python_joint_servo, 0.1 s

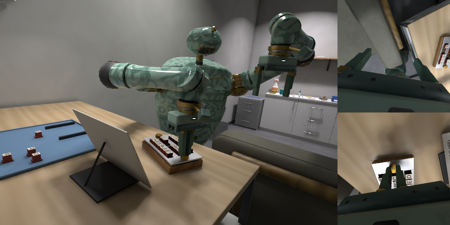R joints 116 34 -93 90 -120 112 -3, 585 -172 58, 0 0 -100, 38 -92 0, 12. L joints 143 32 -97 93 164 -124 106, 512 143 231, 0 0 -100, 0 -100 0, 110. Torso joints 163. Base. Camera 1079 -331 301, -95 20 -24, 19 98 6
right.servo_j([2.021, 0.597, -1.627, 1.573, -2.089, 1.952, -0.052])
right.gripper.move(0.012)
left.servo_j([2.494, 0.552, -1.699, 1.632, 2.858, -2.159, 1.843])
left.gripper.move(0.110)
torso.move(0.163)
base.move(0.000, 0.000, 0.000)

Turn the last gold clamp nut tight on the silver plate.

right.servo_j([1.974, 0.598, -1.570, 1.574, -2.154, 1.992, 0.441])
left.servo_j([2.493, 0.550, -1.700, 1.628, 2.858, -2.160, 1.842])
